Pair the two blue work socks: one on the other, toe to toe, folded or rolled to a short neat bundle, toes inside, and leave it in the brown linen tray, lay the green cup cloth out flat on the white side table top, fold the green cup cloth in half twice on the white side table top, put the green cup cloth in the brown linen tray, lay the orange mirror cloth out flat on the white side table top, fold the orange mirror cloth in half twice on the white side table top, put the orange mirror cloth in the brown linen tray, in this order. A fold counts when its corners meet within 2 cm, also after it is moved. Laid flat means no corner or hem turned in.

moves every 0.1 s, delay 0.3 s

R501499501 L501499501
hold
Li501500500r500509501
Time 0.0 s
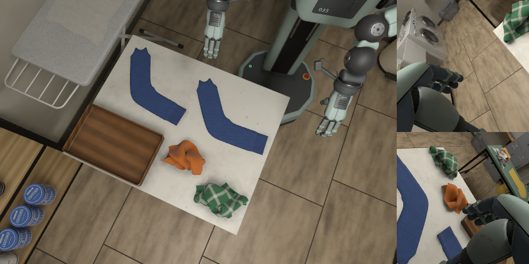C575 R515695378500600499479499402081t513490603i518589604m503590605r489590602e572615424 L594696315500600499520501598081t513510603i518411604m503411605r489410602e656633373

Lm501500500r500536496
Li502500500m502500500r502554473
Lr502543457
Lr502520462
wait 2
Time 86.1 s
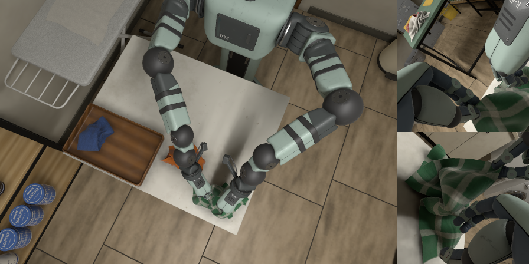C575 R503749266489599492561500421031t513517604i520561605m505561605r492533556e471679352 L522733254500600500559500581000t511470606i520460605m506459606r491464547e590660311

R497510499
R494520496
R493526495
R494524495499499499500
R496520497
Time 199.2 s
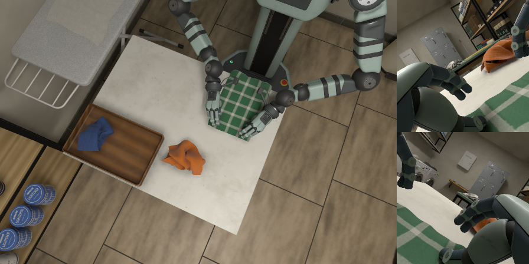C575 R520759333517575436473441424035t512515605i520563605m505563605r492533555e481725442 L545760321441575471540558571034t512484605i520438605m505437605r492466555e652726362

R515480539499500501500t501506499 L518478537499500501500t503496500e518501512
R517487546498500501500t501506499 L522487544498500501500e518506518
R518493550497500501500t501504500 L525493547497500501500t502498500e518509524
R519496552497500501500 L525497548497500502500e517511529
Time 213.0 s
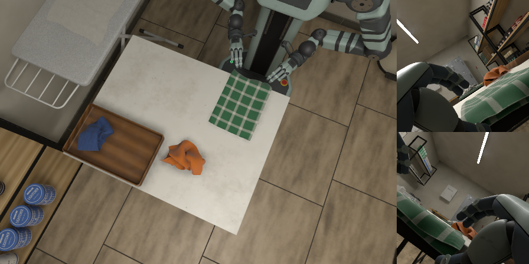C575 R544766397510555417481419444052t512507605i520572605m505572605r492534556e496732481 L576763380431557455531579554052t512493605i520428605m505429605r492466555e673734398

hold
hold
R500500500
L500500499
R500500499
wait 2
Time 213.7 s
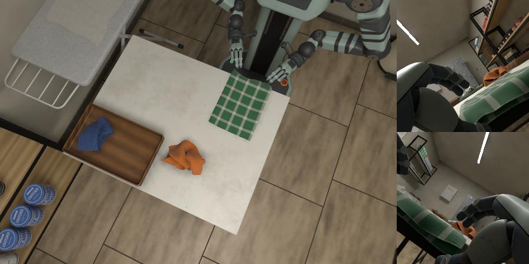C575 R544766397510555417481419444052t512507605i520572605m505572605r492534556e496732482 L576764380431557455530579554052t512493605i520428605m505429605r492466555e673734398

L500500500
R499501498t500497500i500503500m500503500 L499502499t500504500i500496500m500496500
R497503494t500496500i500504500m500504500 L498506496499499500500
R496504490 L497508494498499501500
R496504489 L496509493498500501500
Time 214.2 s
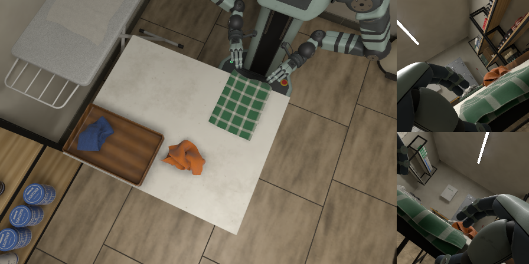C575 R544766397510555417481419444053t512507605i520572605m505572605r492534556e496732481 L576764379431557455530579554054t512494605i520427605m505428605r492466555e673734397

R495503488 L496507491498500501500
R494502486e499501495 L495503488
R493501484e499501494 L494500487
R493500483e497501492 L494500486
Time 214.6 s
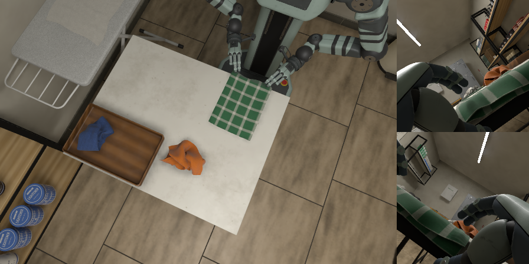C575 R542768392510555417481419444059t512504605i520575605m505575605r492534556e496733478 L574767376431555453529580552059t512497605i520425605m505425605r492466555e670736397

R493499484e496501492 L494500487
R494498487 L495498489
R495495492 L497496493
R499492498 L500493498
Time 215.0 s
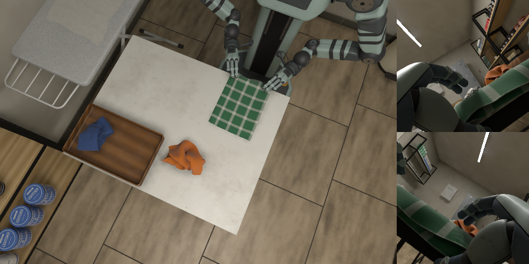C575 R539768385510555417481419444059t512504605i520575605m505575605r492534556e495734476 L571767370431555453529581551059t512497605i520425605m505425605r492466555e668736394

R501490502 L501491502
R502488504 L501490503
R502488505 L501489502
R503488505 L501490502
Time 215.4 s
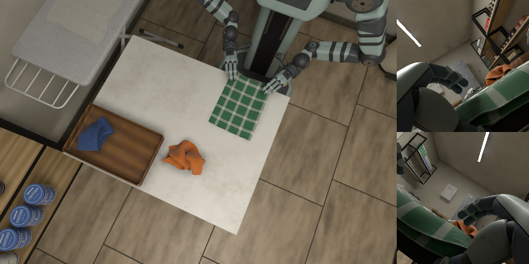C575 R538765383510555417481419444059t512504605i520575605m505575605r492534556e493733475 L571765369431555453529581552061t512498604i520425605m505425605r492466555e669735393

R502491504 L501492502
hold
hold
hold
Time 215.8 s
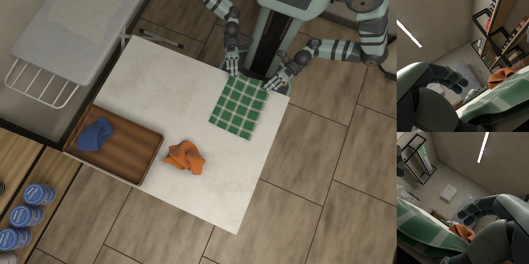C575 R539760385510555417481419444059t512504605i520575605m505575605r492534556e492731476 L571761369431555453529581552060t513497605i520425605m505425605r492466555e670734392

hold
hold
hold
hold
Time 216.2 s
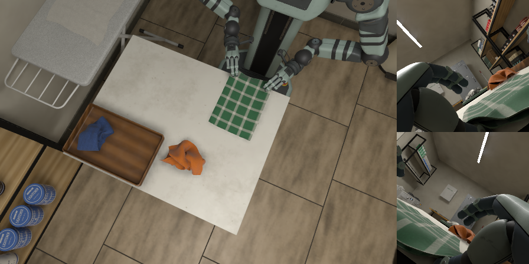C575 R539760385510555417481419444059t512504605i520575605m505575605r492534556e491731476 L571761369431555453529581552060t513497605i520425605m505425605r492466555e670734392

R501501501t500503500i500496500m500496500 L501501502t500497500i500503500m500504500
R501502502t500505500i500494500m500495500 L502502503t500495500i500505500m500505500
R501502503i500494500m500495500 L502503503i500505500m500505500
R501502502t500504500i500494500m500495500 L501502502t500496500i500505500m500505500
R501502502t500504500i500495500m500495500 L501502502t500496500i500505500m500505500
R501502502t500504500i500495500m500495500 L501502502t500496500i500505500m500505500
R501502502t500504500i500495500m500495500 L501502502t500496500i500505500m500505500
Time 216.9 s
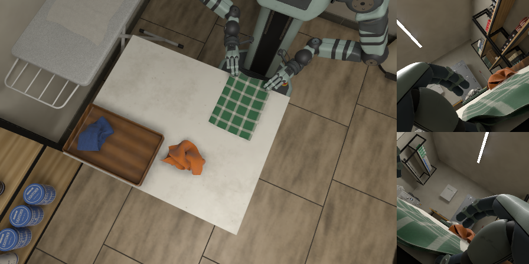C575 R539761386510555417481419444048t512508605i520569605m505570605r492534556e492732476 L572762370431555453529581552050t513493605i520430605m505430605r492466555e670735392

R501502502t500504500i500495500m500495500 L501502502t500496500i500505500m500505500
R501502502t500504500i500495500m500495500 Lt500496500i500505500m500505500
R501502502t500504500i500496500m500495500 L501502502t500496500i500505500m500505500
R501502502t500505500i500496500m500495500 L501502502t500496500i500505500m500505500
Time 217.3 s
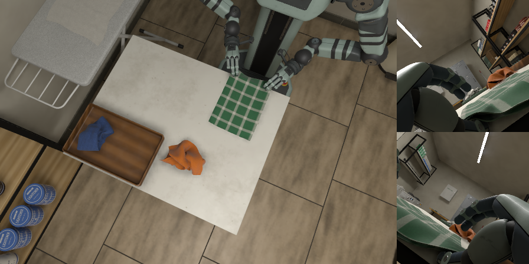C575 R540762386510555417481419444037t512513605i520562605m505563605r492534556e492732476 L572763371431555453529581552039t513488605i520436605m505437605r492466555e670735393

R501502502t500505500i500496500m500495500 L501502502t500495500i500505500m500505500
R501502502t500505500i500496500m500495500 L501501502t500495500i500505500m500505500
Rt500505500i500496500m500495500 L501502502t500495500i500505500m500505500
R501501502t500505500i500496500m500495500 L501502502t500495500i500505500m500505500
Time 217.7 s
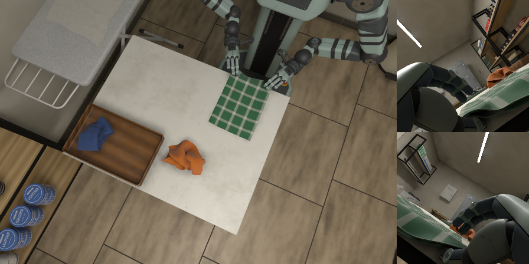C575 R540763387510555417481419444027t512518605i520557605m505557605r492534556e493732476 L572764372431555453529581552028t513483605i520443605m505443605r492466555e670735393

R501502502t500505500i500496500m500495500 L501502502t500495500i500506500m500505500
R501502502t500505500i500495500m500495500 L501502502t500495500i500506500m500505500
Rt500505500i500495500m500495500 Lt500495500i500506500m500505500
Rt500505500i500495500m500495500 L501500501t500494500i500506500m500505500
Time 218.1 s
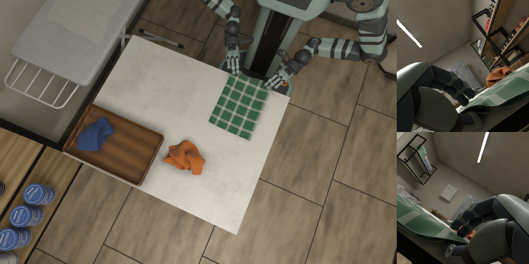C575 R540764388510555417481419444015t513524605i520552605m505551605r492534556e493732477 L572765372431555453529581551016t513477605i520449606m505449605r492466555e670735394

R500498501t500506500i500495500m500495500 L501498501t500494500i500506500m500505500
R500496501t500506500i500495500m500495500 L501496500t500494500i500506499m500505500e504498502
R500496501t500506500i500495500m500494500 L500496500t500494500i500506498m500506500
R500496500t500506499i500494499m500494499 L500496500t500493499m500506499
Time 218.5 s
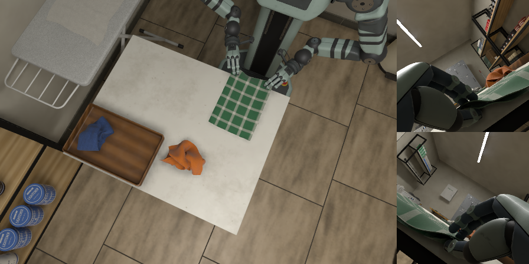C575 R540764388510555417481419444004t513529605i520546605m505545605r492534556e493732477 L573765373431555453529581552003t513471605i520456606m505455606r492466555e670735394

R500496500t500508499i499493498 L500496500t500493498i498504499m499504498
Rt500509497i499495498r500500499 Lt501485495i497507498m499507496r500500499
Rt501516495i497493498m498491496r500500498 Lt501479492i496510496m498510494r500500497
Rt502523491i496490496m498488493r500500497 Lt502478491i496511495m499510494
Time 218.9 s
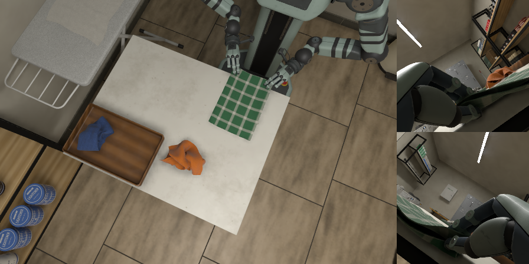C575 R540763388510555417481419444000t513530606i521543606m506543607r492534556e493732477 L573763373431555453529581552001t513471606i522458606m506458607r492466555e671735395

Rt502524491m498488493
Rr500500498 Lt502483494i497507497m503507496r500500498
Ri497490496r500500498 Lt503481494m503508496r500500498
Rr500500498 Lt502487497i498506498m503505498r500500498
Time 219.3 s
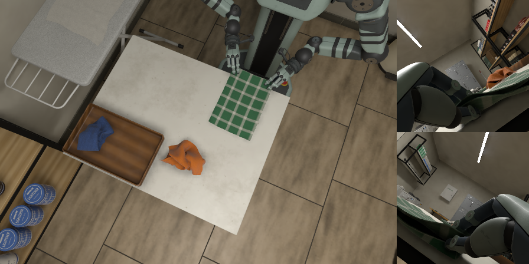C575 R540762388510555417481419444000t512531606i520542605m505542607r492534553e492732477 L573763372431555453529581552000t511471605i520460605m501458606r492466552e671735394

Rr500500498 Lt501487496m501505497r500500498
Rr500500498 Lr500499498
Rr500500498 Lm499506497
Rr500501498 Lr500499499
